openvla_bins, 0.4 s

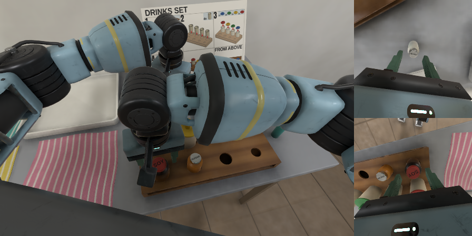R -44 103 399, 0 62 78, -97 19 -15, 63. L -17 -90 581, 0 60 80, -93 -30 23, 53. Base. Head 12 52. Camera 491, 0 -62 -79

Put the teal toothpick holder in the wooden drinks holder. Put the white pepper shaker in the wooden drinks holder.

164 101 117 127 135 138 140 128 131 132 128 128 128 122 128 128 128 128 128
